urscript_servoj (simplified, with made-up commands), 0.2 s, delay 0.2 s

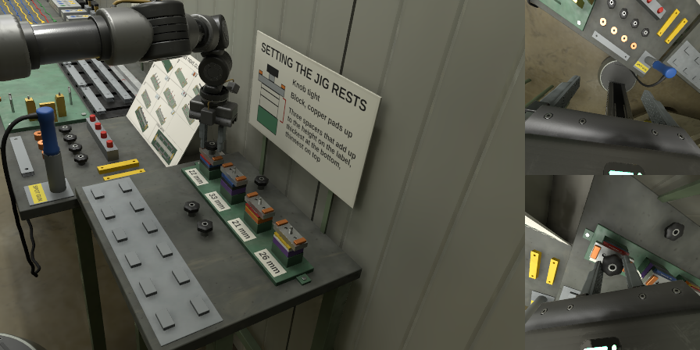R joints 93 22 -114 54 -73 16 103, 655 -309 100, 0 0 -100, 35 -94 0, 35. L joints 127 28 -88 136 -78 36 -157, 352 160 349, 0 0 -100, 0 -100 0, 110. Torso joints 787. Base. Camera -126 -1008 683, 70 48 -53, 61 -79 10
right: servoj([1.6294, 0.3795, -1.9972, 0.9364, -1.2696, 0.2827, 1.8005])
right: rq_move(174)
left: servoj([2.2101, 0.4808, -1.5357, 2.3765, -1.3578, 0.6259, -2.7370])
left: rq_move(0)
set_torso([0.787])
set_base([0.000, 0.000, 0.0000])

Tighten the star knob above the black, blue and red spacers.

right: servoj([1.6165, 0.3804, -1.9769, 0.9281, -1.2769, 0.2656, 2.3836])
right: rq_move(142)
left: servoj([2.2033, 0.4802, -1.5386, 2.3805, -1.3560, 0.6168, -2.7336])
set_torso([0.790])
